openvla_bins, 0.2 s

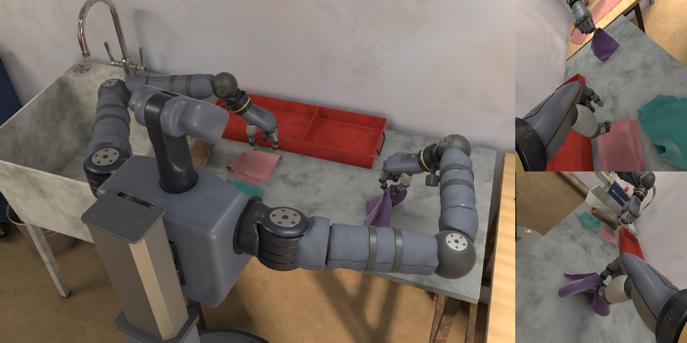R 352 50 1419, -7 68 73, -88 -38 28, 0, tips 16 40 123, 16 56 124, 6 45 62, -10 43 56, -22 42 51. L 19 -69 1553, 6 73 68, -97 -12 21, 20, tips 15 -23 124, 15 -72 125, 6 -44 74, -10 -40 66, -21 -39 59. Base. Camera 1141, -6 -73 -68

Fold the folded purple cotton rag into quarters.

139 136 127 131 124 132 0 128 128 128 128 128 128 128 128 128 128 128 128 128 128 128 128 128 128 128 128 128 53 128 128 128 128 128 128 128 128 128 128 128 128 128 128 128 128 128 128
